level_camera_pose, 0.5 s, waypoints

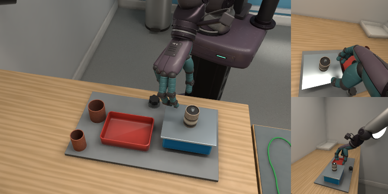R 98 478 464, 23 95 -21, -68 0 -73, 49, tips 15 15 124, 24 79 125, 6 79 125, -10 40 66, -22 39 59. Camera 609, 1 72 69, 100 -2 0
R525620366523595479432500427049t500500500i500500500m500500500r500500500l500500500

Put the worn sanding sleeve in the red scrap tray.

R531616357525592468421500439049r500500499
